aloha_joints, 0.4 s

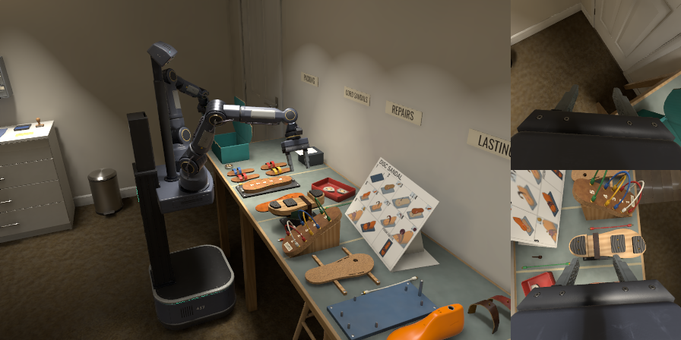R joints 40 21 21 69 128 -76 75, 449 -588 1081, 0 -45 -89, -100 0 0, 64. L joints 39 -2 -4 107 148 -34 27, 337 565 1020, 30 40 -87, 81 -59 0, 65. Torso joints 489. Base. Camera -237 -1995 1759, 30 87 -40, 94 -34 -4
[0.679, -0.036, -0.076, 1.875, 2.590, -0.586, 0.475, 0.59, 0.694, 0.371, 0.368, 1.201, 2.226, -1.326, 1.308, 0.58, 0.489, 0.000, 0.000, 0.000]

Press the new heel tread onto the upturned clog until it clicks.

done
